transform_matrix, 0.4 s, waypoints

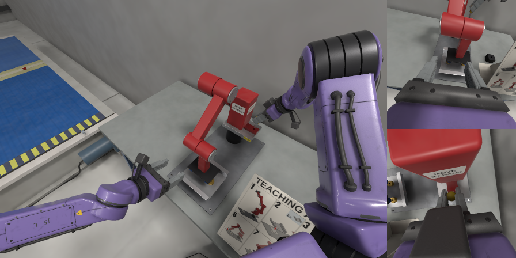R 553 -465 211, 43 27 -86, 51 -86 -1, 20. L 414 -44 231, 44 -75 -49, -86 -51 0, 66. Base. Head -18 48. Camera 125 -24 747, 64 -21 -74, -31 -95 0
right matrix: 0.739 0.514 0.435 0.553 0.439 -0.858 0.268 -0.465 0.511 -0.007 -0.860 0.211; gripper: 0.020
left matrix: 0.244 -0.863 0.443 0.414 -0.420 -0.505 -0.754 -0.044 0.874 -0.002 -0.486 0.231; gripper: 0.066
base: 0.000 0.000 0.000
head: -0.315 0.837

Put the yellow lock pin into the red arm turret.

right matrix: 0.739 0.512 0.438 0.552 0.438 -0.859 0.265 -0.467 0.512 -0.004 -0.859 0.207; gripper: 0.000
left matrix: 0.242 -0.863 0.443 0.413 -0.424 -0.505 -0.752 -0.045 0.873 -0.005 -0.488 0.231
head: -0.312 0.837
